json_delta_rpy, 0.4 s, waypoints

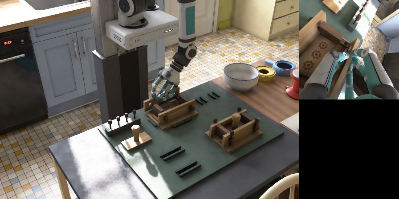R 370 -85 80, -2 -67 -74, -95 25 -21, 14, tips 0 -13 146, 19 -6 145, 7 10 146, -10 16 145, -17 -7 146. Base. Camera 1406 -825 956, -68 46 -57, 57 82 -2

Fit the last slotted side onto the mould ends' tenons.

{"arm": {"position": {"x": 6.1, "y": -1.9, "z": -0.9}, "rotation": {"roll": -1.0, "pitch": -0.6, "yaw": -1.0}, "grip": 0.00, "thumb": {"thumb_x": 0.0, "thumb_y": 3.2, "thumb_z": -1.9}, "index": {"index_x": -2.0, "index_y": 0.7, "index_z": -1.1}, "middle": {"middle_x": -1.4, "middle_y": -8.7, "middle_z": -4.1}, "ring": {"ring_x": -1.7, "ring_y": -5.3, "ring_z": -1.4}, "little": {"little_x": 3.2, "little_y": 6.6, "little_z": -2.2}}, "base": {"forward": 0.1, "left": 0.0, "turn_left": 0.0}}
